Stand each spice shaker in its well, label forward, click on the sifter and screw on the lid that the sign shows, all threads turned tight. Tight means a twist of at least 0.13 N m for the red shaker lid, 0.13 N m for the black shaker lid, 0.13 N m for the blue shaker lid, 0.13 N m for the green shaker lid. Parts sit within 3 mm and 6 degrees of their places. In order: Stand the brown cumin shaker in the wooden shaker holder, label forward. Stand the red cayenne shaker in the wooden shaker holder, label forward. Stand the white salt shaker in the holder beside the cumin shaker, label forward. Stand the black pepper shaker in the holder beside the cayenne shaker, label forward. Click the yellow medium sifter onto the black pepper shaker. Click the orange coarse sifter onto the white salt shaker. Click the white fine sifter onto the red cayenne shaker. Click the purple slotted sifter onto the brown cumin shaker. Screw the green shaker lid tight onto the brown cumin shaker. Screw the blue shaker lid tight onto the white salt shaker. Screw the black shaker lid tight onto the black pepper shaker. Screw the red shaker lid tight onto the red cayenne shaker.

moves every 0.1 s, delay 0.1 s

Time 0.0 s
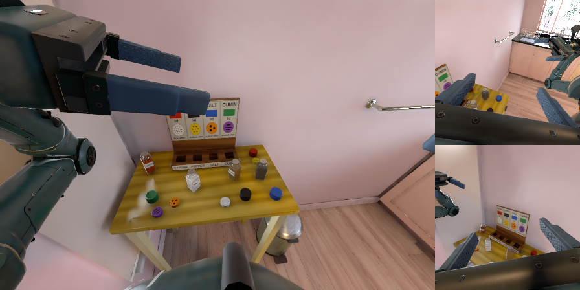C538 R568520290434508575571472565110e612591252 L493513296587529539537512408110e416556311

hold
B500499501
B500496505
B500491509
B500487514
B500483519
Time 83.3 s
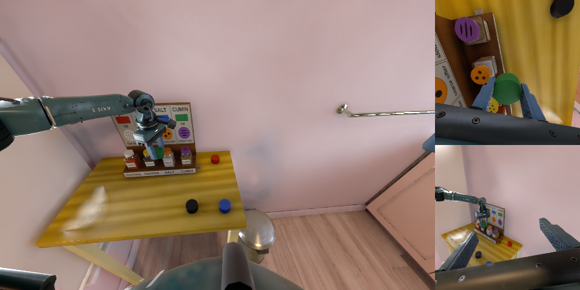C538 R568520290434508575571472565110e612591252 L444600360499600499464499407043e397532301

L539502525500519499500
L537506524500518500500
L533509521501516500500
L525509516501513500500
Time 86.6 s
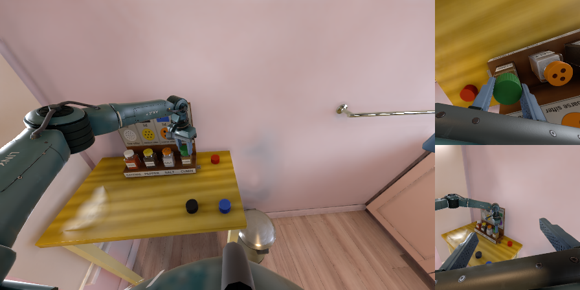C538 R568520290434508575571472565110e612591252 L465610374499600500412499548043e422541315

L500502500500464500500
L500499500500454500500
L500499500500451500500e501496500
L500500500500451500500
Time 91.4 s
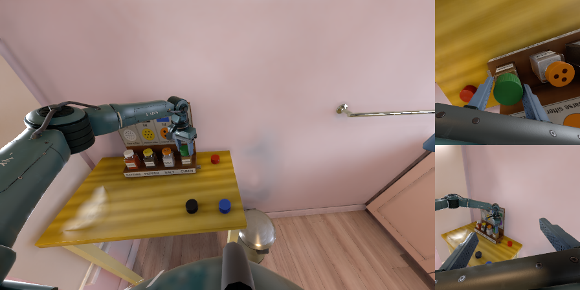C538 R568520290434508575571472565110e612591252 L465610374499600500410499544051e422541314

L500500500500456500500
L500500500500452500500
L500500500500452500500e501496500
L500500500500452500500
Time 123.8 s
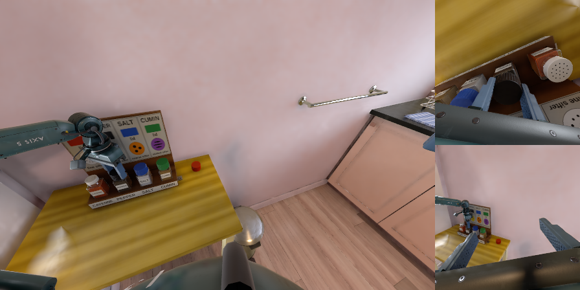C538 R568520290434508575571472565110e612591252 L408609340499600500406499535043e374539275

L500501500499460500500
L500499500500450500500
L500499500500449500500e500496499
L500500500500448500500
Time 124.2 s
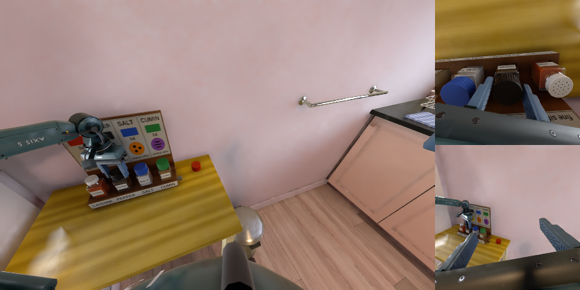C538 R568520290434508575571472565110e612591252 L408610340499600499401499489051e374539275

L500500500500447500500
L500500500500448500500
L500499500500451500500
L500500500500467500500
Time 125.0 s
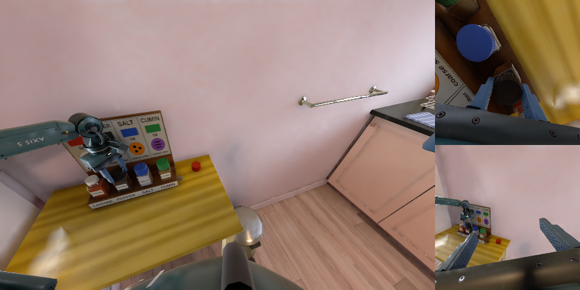C538 R568520290434508575571472565110e612591252 L408610340499600499452499412044e374539275

L500501500500552500500
L500501500500552500492
L500501500500552500500
L500501500500552500500
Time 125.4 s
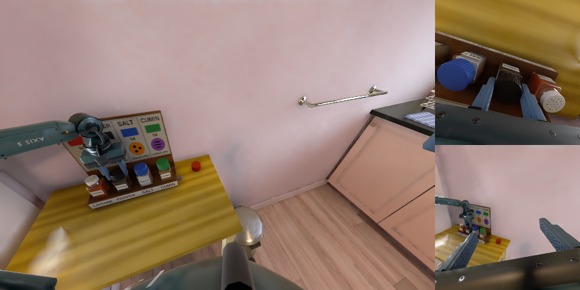C538 R568520290434508575571472565110e612591252 L408610340499600499405499469043e374539275

L500501500500549500500e500497499
L500501500500534500500
L501501500500511500510
L501501500500483500508
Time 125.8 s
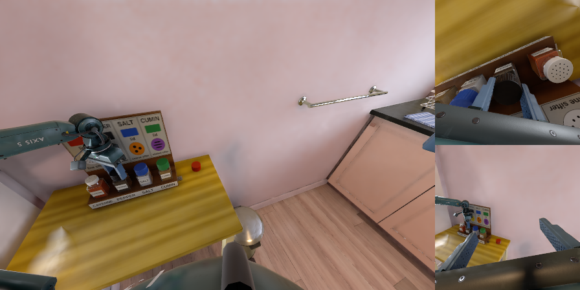C538 R568520290434508575571472565110e612591252 L408610340499600499406499534043e374539275

L500500500500460500500
L500499500500449500500
L500499500500448500500
L500500500500448500500
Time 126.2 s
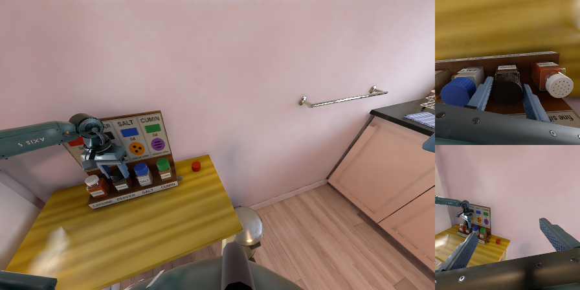C538 R568520290434508575571472565110e612591252 L408610340499600499401499489051e374539275

L499500500500448500500
L499500500500448500500e500498499
L500500500500451500500
L501499501500467500500
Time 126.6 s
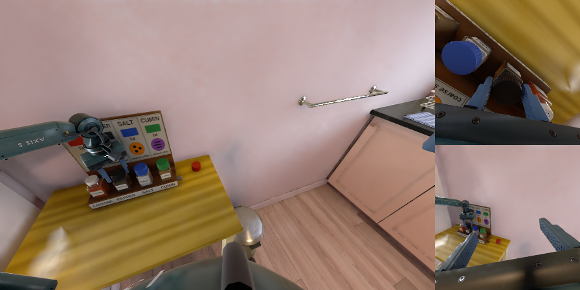C538 R568520290434508575571472565110e612591252 L408610340499600499436499423051e374539275

L500500500500489500487
L500500500500517500500
L500500499500540500500
L500500500500551500500e500497499
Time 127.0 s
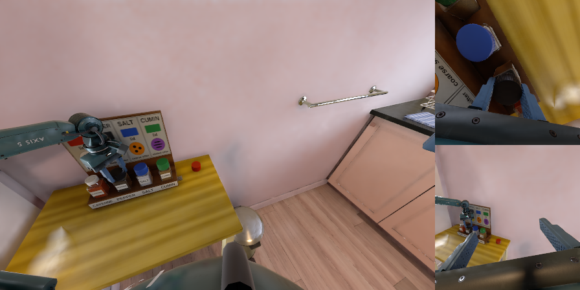C538 R568520290434508575571472565110e612591252 L408610340499600499452499412044e374539275

L500501500500552500500
L500501500500552500492
L501501500500552500500
L501501500500553500500
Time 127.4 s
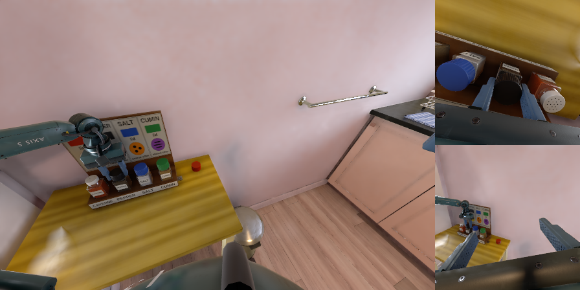C538 R568520290434508575571472565110e612591252 L408610340499600499405499469043e374539275

L501501500500550500500
L500501500500533500500
L500501500500514500500
L500501500500504499500
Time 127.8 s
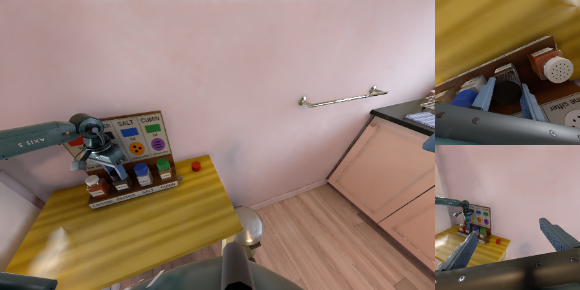C538 R568520290434508575571472565110e612591252 L408610340499600499406499534043e374540275

hold
L500500500500500500500
hold
L500500500500500500510
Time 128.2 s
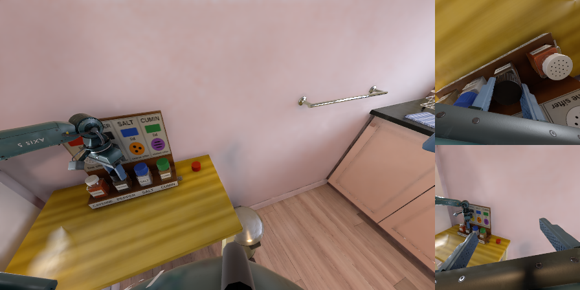C538 R568520290434508575571472565110e612591252 L408610340499600499407499538043e374540275

L500500500500498500508
L500500500500493500500
L500500500500478500500e501497501
L500500500500462500500
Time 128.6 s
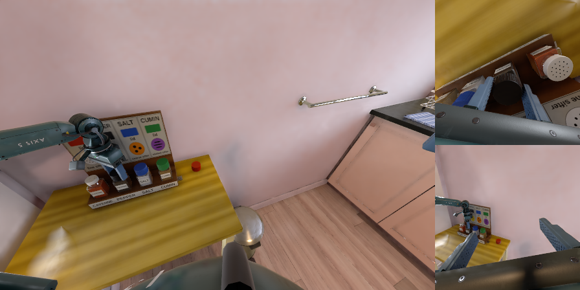C538 R568520290434508575571472565110e612591252 L408610340499600499405499530051e374539275

L500500501500452500500
L500500500500449500500
L500500500500448500500
L500499500500448500500e500497499
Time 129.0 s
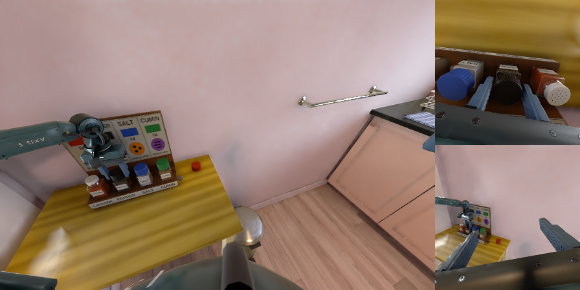C538 R568520290434508575571472565110e612591252 L408610340499600499405499470051e374540275

L500499500500448500500
L501499500500450500500
L500500500500468500500
L500501500500489500487
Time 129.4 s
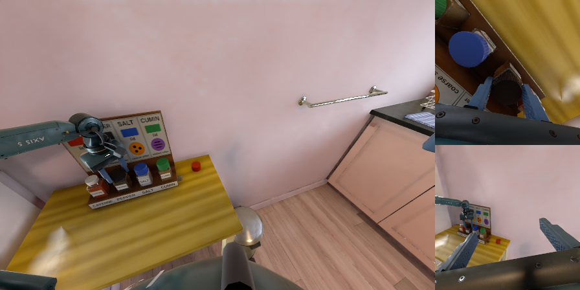C538 R568520290434508575571472565110e612591252 L408610340499600499451499413051e374539275

L500501500500517500500
L500500500500540500500
L500500500500550500500
L500500500500552500500e501498501
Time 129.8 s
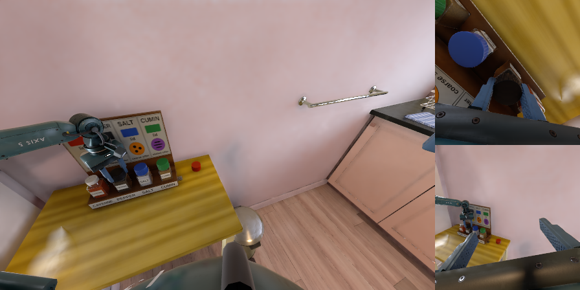C538 R568520290434508575571472565110e612591252 L408610340499600499437499423044e374540275

L500500500500553500492
L500500500500552500500
L501500500500552500500
L501500500500549499500
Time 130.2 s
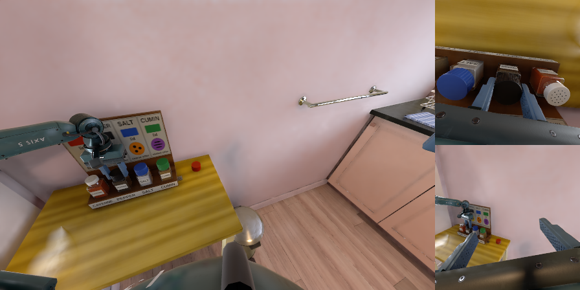C538 R568520290434508575571472565110e612591252 L408610340499600499401499488043e374539275

L500500500500533499500
L500500500500512500510
L500500500500486500508e501497501
L500500500500466500500
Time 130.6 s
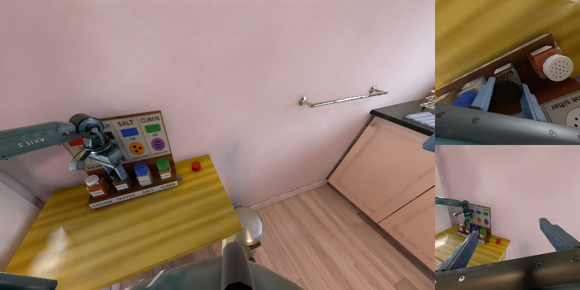C538 R568520290434508575571472565110e612591252 L408610340499600499406499533053e374539275

L500499500500458500500
L500500500500458500500
L500500500500472500500
L500500500500490500487
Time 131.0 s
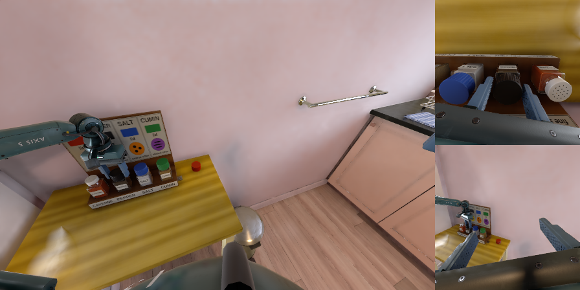C538 R568520290434508575571472565110e612591252 L408610340499600499403499476051e374539275

L500500500500515500500
L500500500500536500500
L500501500500545500492e500497499
L501501500500543500500
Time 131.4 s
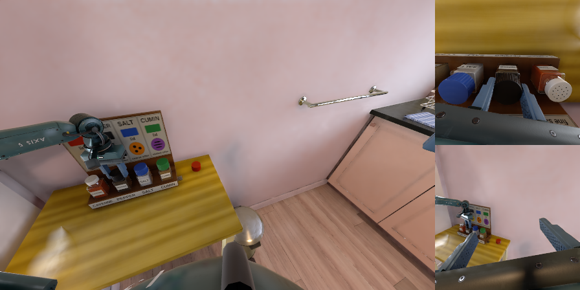C538 R568520290434508575571472565110e612591252 L408610340499600499400499497043e374540275

L501500500500527500500
L501500500500511500500
hold
hold
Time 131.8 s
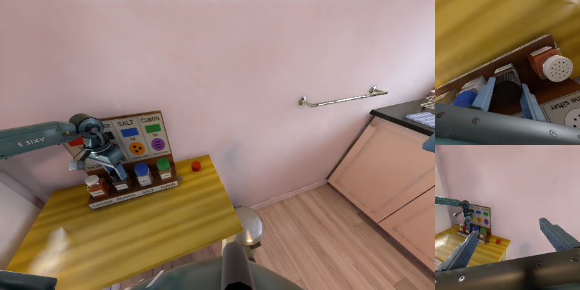C538 R568520290434508575571472565110e612591252 L408610340499600499406499535043e374539275

L501500500500503500517
hold
hold
hold
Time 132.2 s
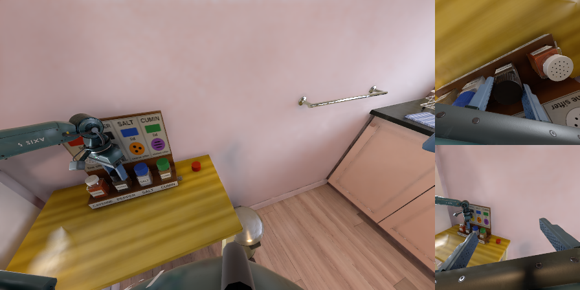C538 R568520290434508575571472565110e612591252 L408610340499600499407499536054e374539275

hold
hold
L502489499
L506478499500498500500
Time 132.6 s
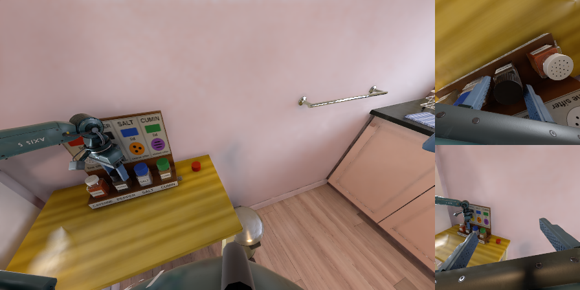C538 R568520290434508575571472565110e612591252 L408610340499600499407499538060e374539275

L519474497500493500500
L534477494500488500500
L545478495500484500500
L549479498500481500500
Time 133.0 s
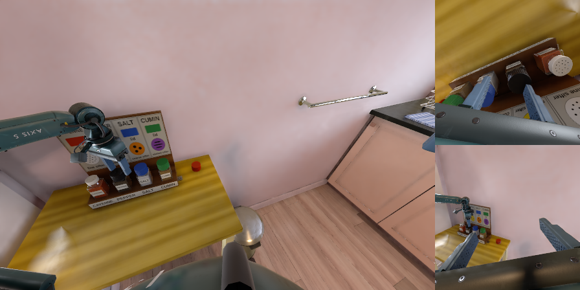C538 R568520290434508575571472565110e612591252 L416601338499600499404499529060e375537277

L550482503500480500500e519485527
L549486507500480500500
L546492512500480499500
L545498517500480499500
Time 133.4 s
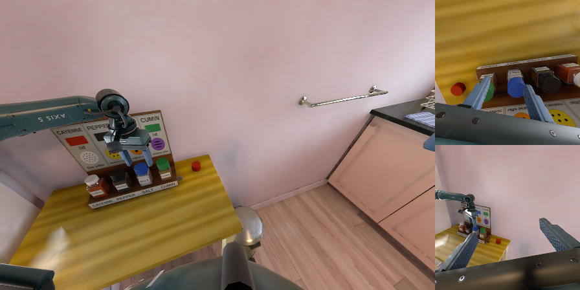C538 R568519290434508575571472565110e612591252 L437592339498600500400498501060e383531288

L542505523499481500500
L541511528500481500500
L538519531501481499500
L534526533501482499500
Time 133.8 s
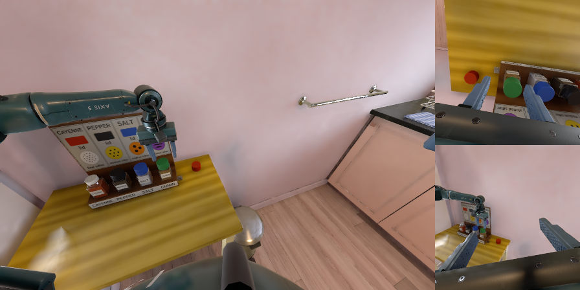C538 R568519290434508575571472565110e612591252 L457595350498600499405498468060e402531305

L529533534500484500500
L525538534500486500500
L521543532501487500500
L517544529501489500500
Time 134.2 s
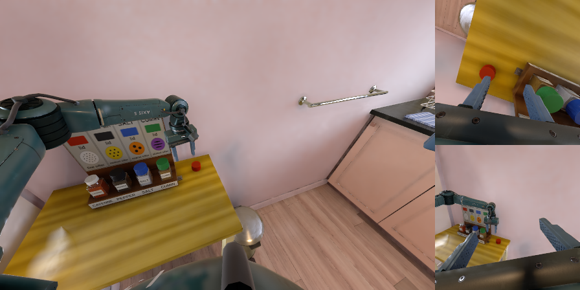C538 R568519290434508575571472565110e612591252 L469607362499600498414498449060e416537312

L512540523501492500500
L508532517501495500500
L503518509
L500506503501499500500
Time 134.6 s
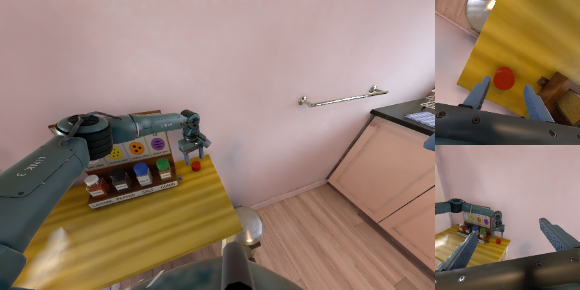C538 R568519290434508575571472565110e612591252 L475624372499600498421498439060e431548316

hold
hold
L499511501
L498521502
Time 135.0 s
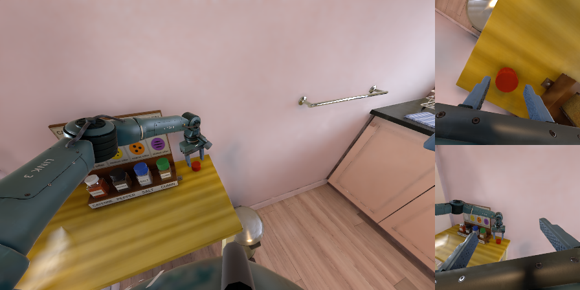C538 R568519290434508575571472565110e612591252 L475625372499600499422499438060e432549316

L499523501
L500518501
L500511500
hold
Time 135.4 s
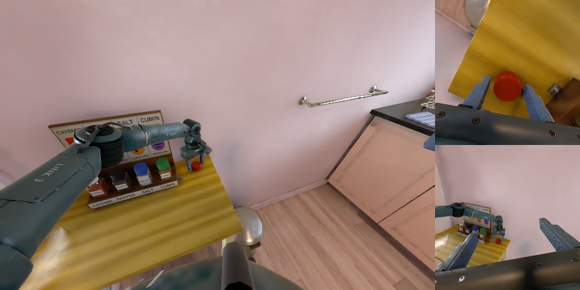C538 R568519290434508575571472565110e612591252 L475634373499600499422498438060e434554316

hold
L500500500500500500460
L500500500500500500460
L500500500500500500460
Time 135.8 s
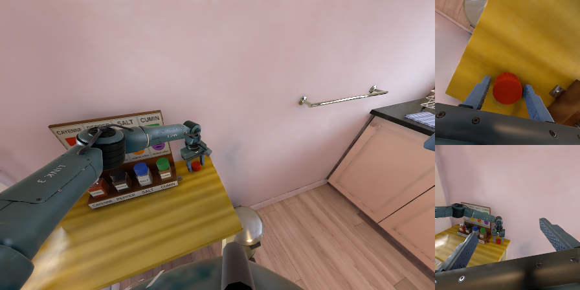C538 R568519290434508575571472565110e612591252 L475635373499600499422499438056e435554316

L500500500500500500460
L500500500500500500490
L500500500500500500490
L500500500500500500490
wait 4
L499485499e495487501
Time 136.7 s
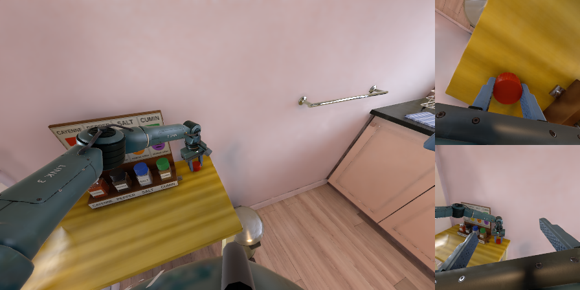C538 R568519290434508575571472565110e612591252 L475635373499600499422499438043e435554316

L499470498
L495456494
L490452486500498500500
L484451479500497500500
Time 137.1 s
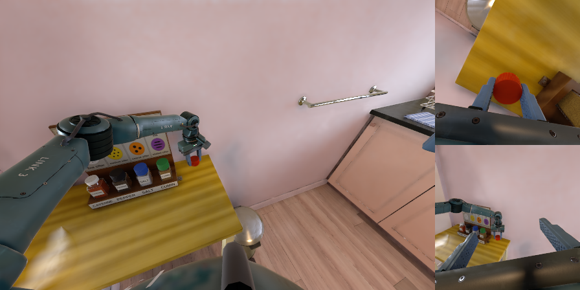C538 R568520290434508575571472565110e612591252 L473622371499600500422499438043e430547316

L479455473500496500500
L473463468499495500500
L467469465499495500500
L463476463499494500500
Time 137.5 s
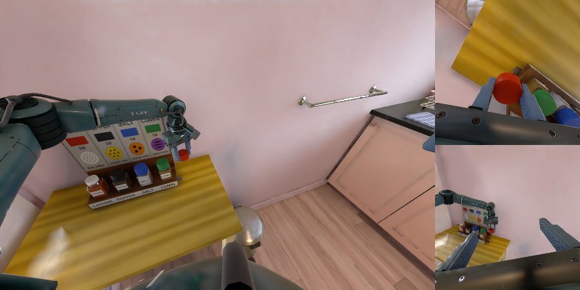C538 R568520290434508575571472565110e612591252 L464604359499600500426499433043e412535311

L460482464499493500500
L456487466499493500500
L453491468499493500500e459498462
L450494471499493500500e462499459
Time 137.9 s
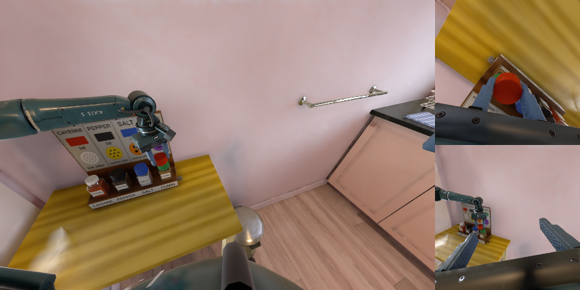C538 R568520290434508575571472565110e612591252 L446596345499600500433500426043e393531298

L448497475499493500500
L446501480499493500500
L445503484500493500500
L445505488500493501500
